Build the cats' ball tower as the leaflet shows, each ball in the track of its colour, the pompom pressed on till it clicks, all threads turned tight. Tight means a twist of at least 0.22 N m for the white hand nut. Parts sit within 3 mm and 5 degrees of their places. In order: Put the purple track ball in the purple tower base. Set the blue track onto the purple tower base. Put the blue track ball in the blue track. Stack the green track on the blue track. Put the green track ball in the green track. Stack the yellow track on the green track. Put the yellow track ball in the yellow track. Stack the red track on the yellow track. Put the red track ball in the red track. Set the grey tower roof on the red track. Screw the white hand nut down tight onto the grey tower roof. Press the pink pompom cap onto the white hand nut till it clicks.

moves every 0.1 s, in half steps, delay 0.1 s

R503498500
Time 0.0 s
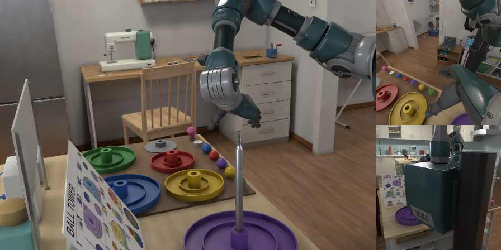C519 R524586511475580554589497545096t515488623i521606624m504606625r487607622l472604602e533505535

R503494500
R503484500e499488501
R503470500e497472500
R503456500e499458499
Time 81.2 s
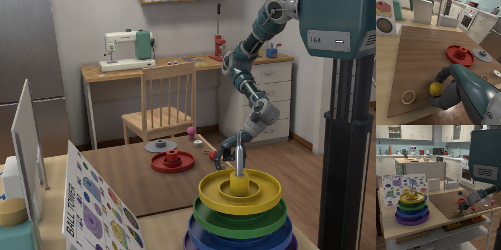C519 R526644558491593466404501528044t515517625i523576625m506576626r490541566l478539560e543573643

Rt500504500i500495500m500494500
Rt500505500i500496500m500494500
Rt500505500i500496500m500494500
Rt500500499i500496500m500499499
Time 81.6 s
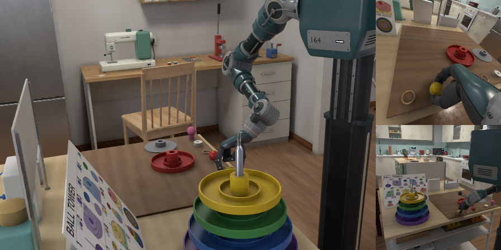C519 R526644558491593466404501528034t515521625i523571625m506570626r490541566l478539560e543573643

Ri500495500m500500499
Rt500504499i501500500m500497499
Rt500511499i500499500m500495499r500500499l500500499
Rt501516498i500497499m500493499r500500497l501500497
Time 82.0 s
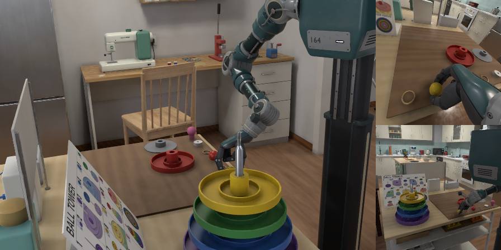C519 R526644558491593466404501528033t515520624i524568626m506569625r490541566l478539560e543573643

Rt501515497i499494498m500492497
Ri499493498m500491497r500500497
Rm500490497r500500497l501500498
R503494497t500515497l500500498
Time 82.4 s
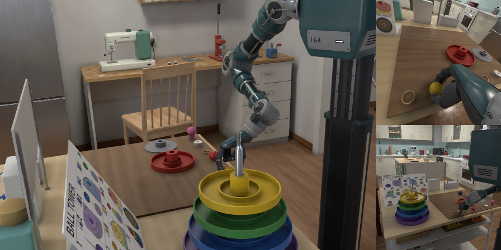C519 R526644558491593466404501528030t516523624i524568625m506569626r490541563l479540557e543573643

R501466484500496500500r499500497l500500498
R498438466499492501500m499491497r499500497l500500498e477492493
R494422444500484503500l500501498
R495424425501480501500t501516496r500501497l500501498
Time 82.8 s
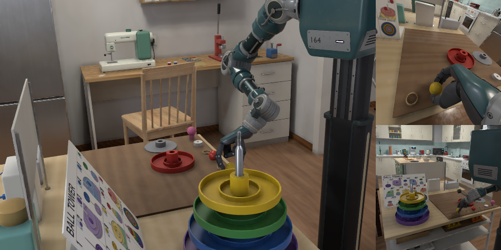C519 R526638555491593465403501526030t516523625i524568625m507568626r490540559l479540555e541572643

R494430414500478500500
R494434408499476501500l500501498
R494438405499476501500e468526434
R494438403499476501500i499493498m500490496r500501499e467526424
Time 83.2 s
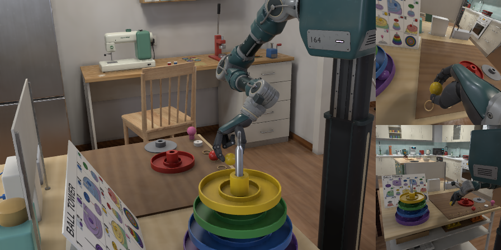C519 R525622536497593464400500509030t516523624i524568625m506568626r490541557l478541552e534579629

R494438405499476501500e466522421
R495438407499478501500e469516418
R494440405499478501500
R494442403499478501500
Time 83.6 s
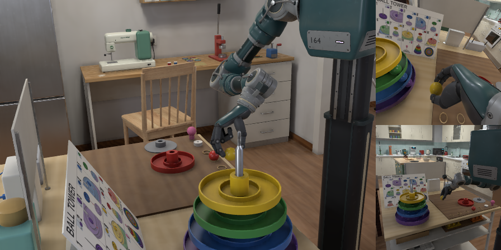C519 R523610516503593464400500493030t516523624i524568625m506568625r490542556l478541551e528583611

R495446401499476501500
R495450401499476501500
R495458401499478501500
R495468404497480500500e478486418
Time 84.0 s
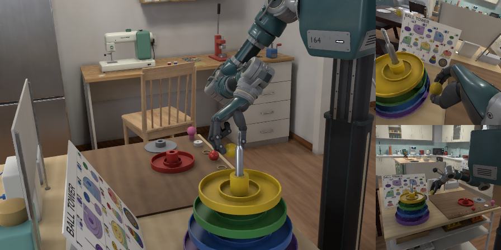C519 R521600496508593464403500477030t516522624i524568625m506568625r490542556l478541551e523583592

R496490415497484500500
R497512432499488501500
R501534460
R502544486
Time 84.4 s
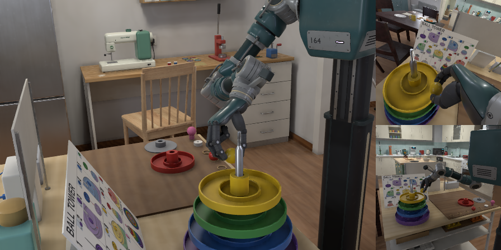C519 R520599479512593465406500467030t516522624i524568625m506568625r490542556l478541551e522582581

R503544500
R501532501
R503518500
R503506500500500500500
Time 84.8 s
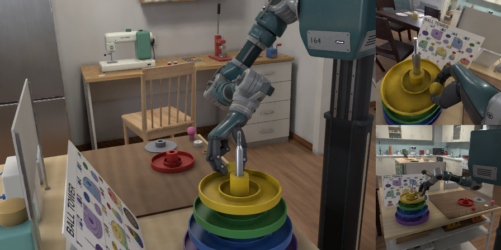C519 R520607479512593465406500467030t516522624i524568625m506568625r490542556l478541551e524583583

hold
hold
Rt499512498i499495499m500493498r500501500
R501500501t500504499i500498499m500498499
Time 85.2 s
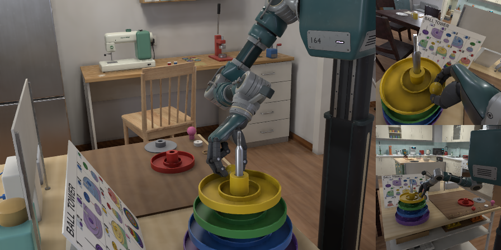C519 R520607479512593465406500466030t516522624i524568625m506568625r490542556l478541551e524583583

Rt500499500i500501500m500501500r500499500
Rt500499500m500501500r500499500
Rt500499500i500502500m500502500
Rt500498500i500503500m500502500
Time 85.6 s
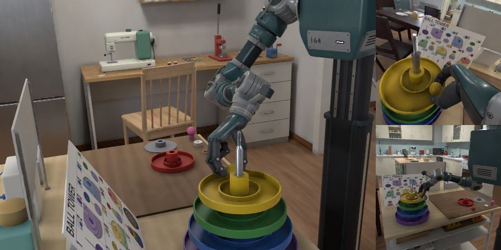C519 R520607479512593465406500467034t516520625i524569625m506569626r490542556l478541551e524583584

Rt500496500i500505500m500506500r500500501l500499501
Rt499497500r500498503l500499504
Rt499499500r500499506l500499503
Rr500499504l501499506
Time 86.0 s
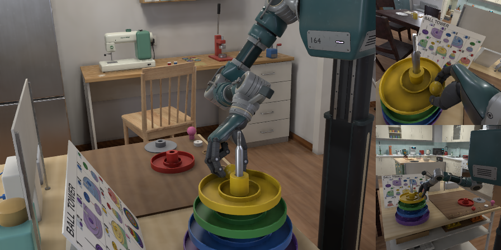C519 R520607479512593465406500467041t516518625i524574625m506575626r490540558l478540554e524583584

Rt499501500r500500503
Rt498501500r500500502l501499504
R502496504t498498500i500503501m500502500r500500502
R493480529500506500500t499491500i500509501m500508500r500500502
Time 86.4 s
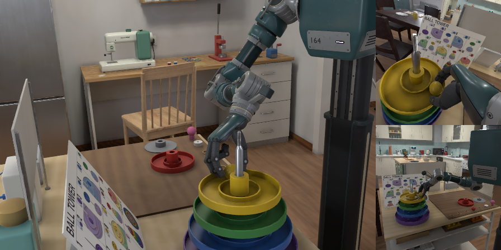C519 R520607479512593465406500467041t515519625i524575625m506576626r490540563l479539559e524583584

R482464559497512500500t499487499i500510500m500510499r500500502e484488545
R470470592497522500500t497486499r500500502e487488574
R461488611497530500500t499495500m499505500e497492592
R462506614494536500500t501500500m500501500e508494599
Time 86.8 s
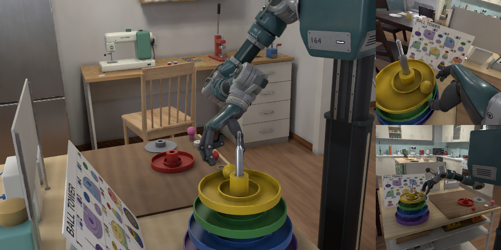C519 R516602489509592462403499474061t515508624i524584625m506585625r490540565l479539559e522582592

R463516609494536500500e511488601
R463522609496536502500e513482601
R461522608497536500500t500501500e518476600
R463526609496536499500e519470598
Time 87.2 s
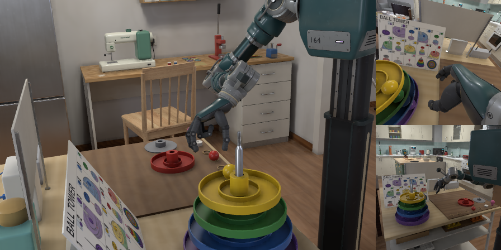C519 R506605515497591458400498502062t515508624i524585625m506586625r490540565l479539559e525578618

R463526609494536500500e519462595
R463528609496536502500e516456590
R463528609496536502500e517450583
R463528609496536502500e515446576
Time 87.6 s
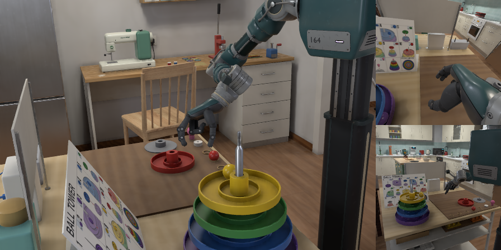C519 R498610538485589456404498527062t515508624i524585625m506586625r490540565l479539559e529570636

R464528608497536500500e512442570
R463530607497536500500e507440561
R463532607494536500500
R463536607494536500500
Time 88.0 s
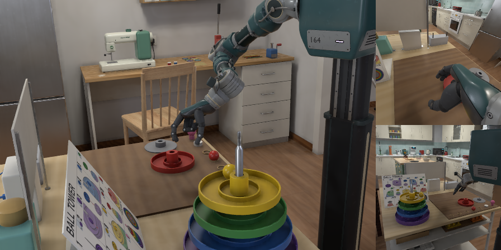C519 R491615557476587458412498548062t515508624i524585625m506586625r490540565l479539559e531561646

R464536605497534500500
R466538596497532500500e518470530
R470538584499528501500e541500526
R479540565499520501500e555522520
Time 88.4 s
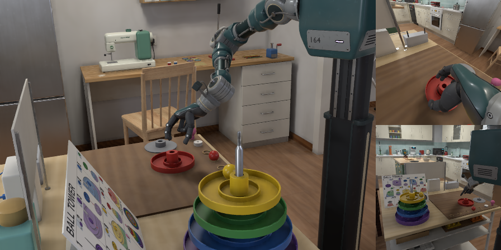C519 R482623581464586462427500569062t515508624i524585625m506586625r490540565l479539559e536552656

R487536545e552528512
R493524523500504500500e530518506
hold
hold
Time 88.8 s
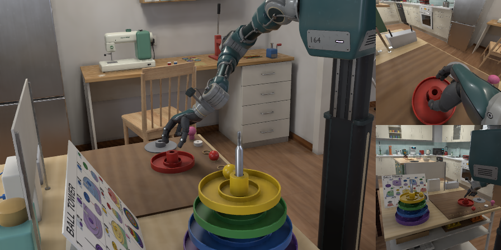C519 R479629589462585464432500573062t515508624i524585625m506586625r490540565l479539559e543556657

hold
hold
R501524496t500504500i500497500m500497500
R500548494500500503500t500506500i500494500m500495500
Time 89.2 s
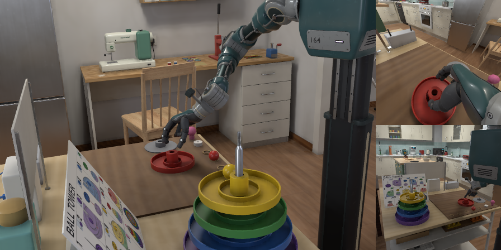C519 R479629589462585464432500574062t515508624i524585625m506586625r490540565l479539559e543556657

R500554494
R501540496t500505500i500495500m500495500
R503522497t500504500i500495500m500495500
Rt500504500i500495500
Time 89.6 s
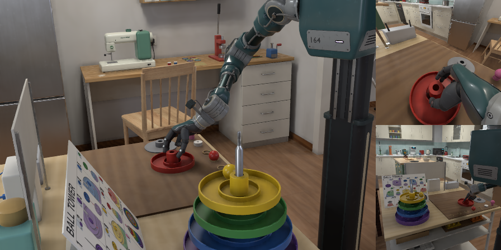C519 R478639589461585465432499574048t515515624i524578625m506579625r490540565l479539559e547564654

Rt500504500i500495500m500495500
Rt500504500i500495500m500496500
Ri500495500m500496500
Rt500504500i500501500m500496500
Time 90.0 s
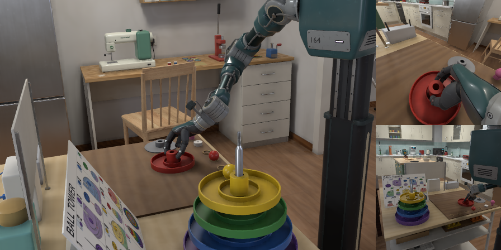C519 R478639589461585465432500574038t515520624i524572625m506574625r490540565l479539559e547564654

Ri500501500m500496500
Rt500499500m500496500
Rt500505499i500496499m500498499
Rt501516497i499491499m500493498r500501498l500500498
Rt502527493i499486497m500489496r500500497
